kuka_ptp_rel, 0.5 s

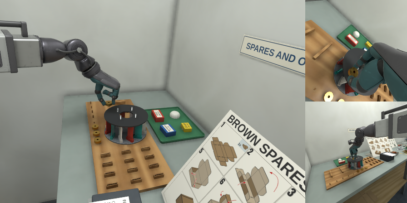R joints -8 87 42 -13 -52 22, 678 72 979, 0 0 -100, 99 -16 0, 4, tips 15 29 122, 15 65 123, 7 32 70, -8 29 64, -17 31 57. Torso joints 705. Base. Camera 439 -605 1335, 49 76 -43, 86 -50 9

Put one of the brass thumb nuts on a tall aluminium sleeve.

PTP_REL {A1 10.39, A2 0.48, A3 56.9, A4 20.61, A5 -0.12, A6 -34.26}
GRIP(0.0)
